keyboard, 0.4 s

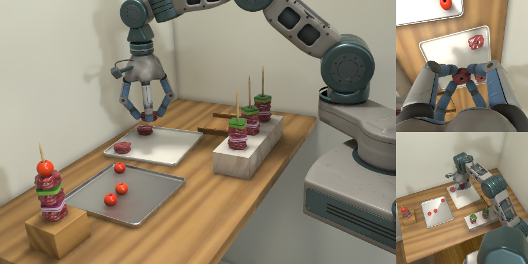R -153 406 1074, 0 100 1, -16 -1 99, 34, tips 0 -26 157, 29 0 157, 0 27 157, -30 0 157. Base. Camera 507, -2 40 92, 100 5 0

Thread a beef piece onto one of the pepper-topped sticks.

> d62 r55 s32 x15
